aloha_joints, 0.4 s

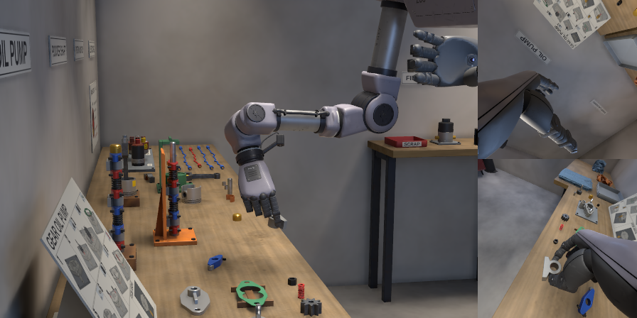R joints 2 4 92 32 -99 -66, 349 -224 112, -29 -13 -95, 23 95 -20, 12, tips 13 28 124, 22 65 125, 5 44 63, -12 43 56, -28 40 50. L joints -50 15 138 -90 -35 3, 294 366 472, 49 86 12, -87 49 6, 96, tips 15 12 123, 26 -105 124, 5 -106 125, -16 -106 122, -40 -102 103. Torso joints 689. Base. Camera 912 1210 504, -31 -94 -16, -95 32 0
[-0.875, 0.264, 2.411, -1.577, -0.615, 0.048, 1.00, 0.015, 0.012, 0.123, 0.026, -0.105, 0.124, 0.005, -0.106, 0.125, -0.016, -0.106, 0.122, -0.040, -0.102, 0.103, 0.038, 0.067, 1.613, 0.565, -1.735, -1.158, 0.12, 0.013, 0.028, 0.124, 0.022, 0.065, 0.125, 0.005, 0.044, 0.063, -0.012, 0.043, 0.056, -0.028, 0.040, 0.050, 0.689, 0.000, 0.000, 0.000]

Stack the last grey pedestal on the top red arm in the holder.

[-0.875, 0.262, 2.411, -1.578, -0.614, 0.048, 1.00, 0.015, 0.012, 0.123, 0.026, -0.105, 0.124, 0.005, -0.106, 0.125, -0.016, -0.106, 0.122, -0.040, -0.102, 0.103, -0.054, 0.152, 1.798, 0.528, -1.558, -0.738, 0.00, 0.019, 0.048, 0.118, 0.020, 0.045, 0.118, 0.005, 0.045, 0.063, -0.012, 0.042, 0.056, -0.027, 0.040, 0.051, 0.689, 0.000, 0.000, 0.000]
